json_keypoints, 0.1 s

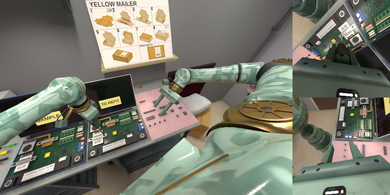R 333 -295 164, 0 71 -71, 100 -1 0, 49. L 447 12 173, 0 -1 -100, 92 39 0, 33. Base. Head -36 46. Camera 111 -47 587, 56 -41 -72, -59 -81 0
{"right": {"points": [332.3, -379.7, 248.8, 298.4, -294.9, 163.7, 367.2, -295.3, 163.7]}, "left": {"points": [446.7, 13.4, 292.7, 471.5, 22.7, 172.6, 422.5, 2.1, 172.7]}, "base": [0.0, 0.0, 0.000], "head": [-0.627, 0.803]}

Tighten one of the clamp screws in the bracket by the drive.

{"right": {"points": [332.5, -379.7, 248.7, 298.5, -294.9, 163.7, 367.3, -295.3, 163.6]}, "left": {"points": [446.4, 13.8, 292.2, 467.3, 19.2, 172.2, 425.9, 6.3, 172.3]}, "head": [-0.624, 0.803]}
